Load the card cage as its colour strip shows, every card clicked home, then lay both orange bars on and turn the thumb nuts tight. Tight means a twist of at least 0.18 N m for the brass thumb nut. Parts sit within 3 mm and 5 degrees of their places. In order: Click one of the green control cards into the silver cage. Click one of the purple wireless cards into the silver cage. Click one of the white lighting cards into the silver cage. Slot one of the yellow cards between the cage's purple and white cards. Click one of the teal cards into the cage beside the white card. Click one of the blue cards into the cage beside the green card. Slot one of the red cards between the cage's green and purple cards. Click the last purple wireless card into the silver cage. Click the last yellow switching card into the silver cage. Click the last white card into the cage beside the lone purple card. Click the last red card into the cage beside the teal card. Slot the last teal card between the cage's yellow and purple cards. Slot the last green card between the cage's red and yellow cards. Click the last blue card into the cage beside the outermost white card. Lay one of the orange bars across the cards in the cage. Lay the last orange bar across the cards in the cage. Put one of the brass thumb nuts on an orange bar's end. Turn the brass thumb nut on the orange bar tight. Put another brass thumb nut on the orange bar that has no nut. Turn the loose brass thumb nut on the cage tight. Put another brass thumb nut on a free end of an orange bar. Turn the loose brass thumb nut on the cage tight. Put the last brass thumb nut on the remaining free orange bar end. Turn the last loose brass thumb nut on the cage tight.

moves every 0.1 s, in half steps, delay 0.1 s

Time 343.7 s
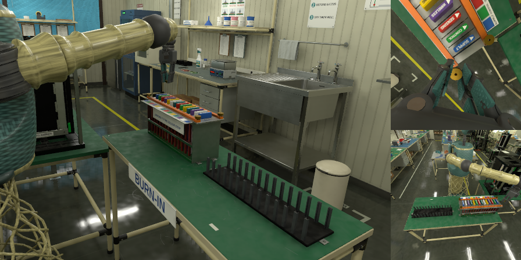C518 R466568652499600499406500534021e464505532

R501502502499500498500
hold
hold
hold
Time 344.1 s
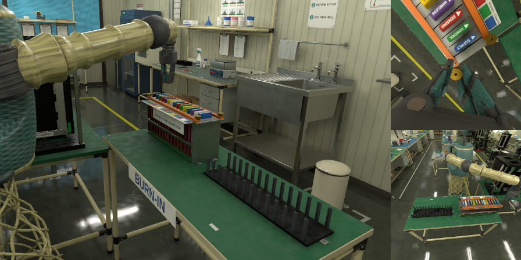C518 R466568652500600499406500533021e464505533

R504520499
R506542500
R504552500
R501544502e506530500
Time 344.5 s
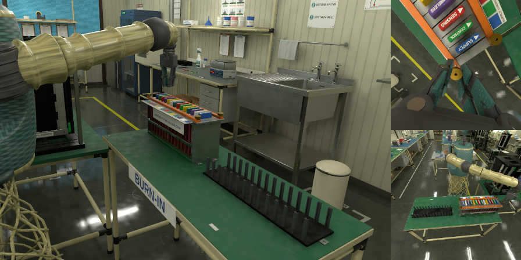C518 R467574652500600498406500534021e464507533

R498530501e504524500
R500518500
R500512500
R499512498
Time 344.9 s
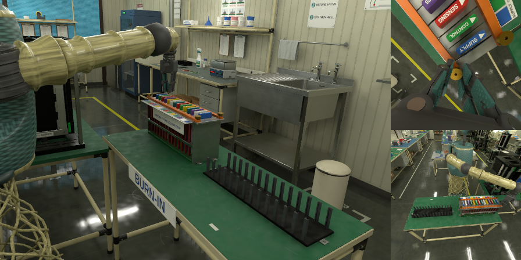C518 R467580652500600498406500534021e465512533

R500510500
R500510500
R500506500
hold
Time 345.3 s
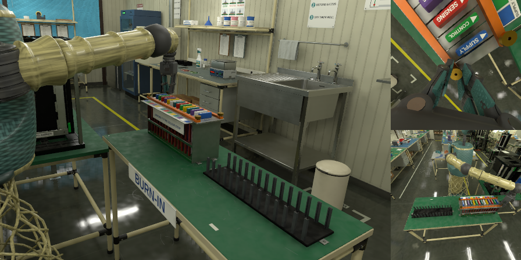C518 R467582652500600498406501533021e465513533

hold
R500504500500524500500
R500504500500550500500
R500504500500576500500
R501504502500594500500
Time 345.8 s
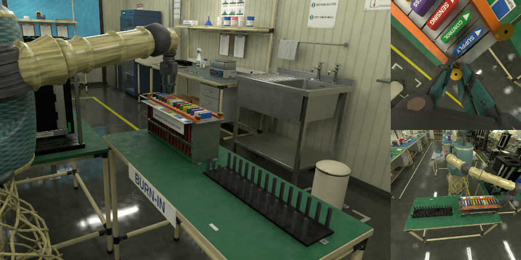C518 R467582652500600498410501544021e465512533

R501504502500602500500
R501502502500604500500e496486500
R501502502499604498500
R501502502499604498500e494488500
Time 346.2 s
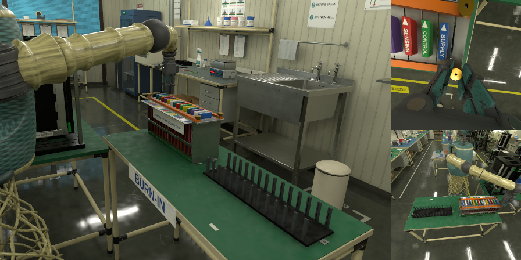C518 R467582652499600499468501595021e464509534

R501502502499604498500
R501502502499606498500e494490500
R501502502499606498500
R501502502500604500500
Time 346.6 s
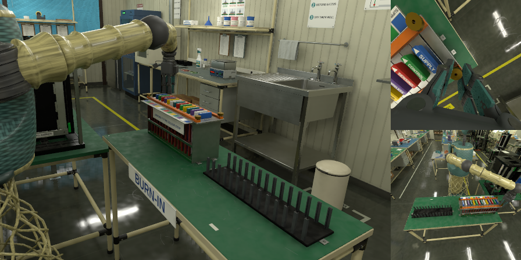C518 R467582652500600499534501594021e463506534

R501502502500604500500e493488503
R499502503499604498500
R499502503499604498500
R499502503500606500500e490488506
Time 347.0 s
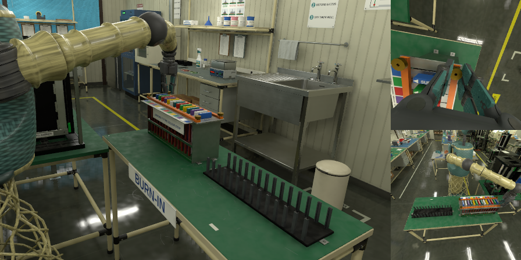C518 R467582652500600499594500535021e461503534

R499502503500608500500
R501502502500610500500
R499502503500610500500e488488507
R499502503500610500500
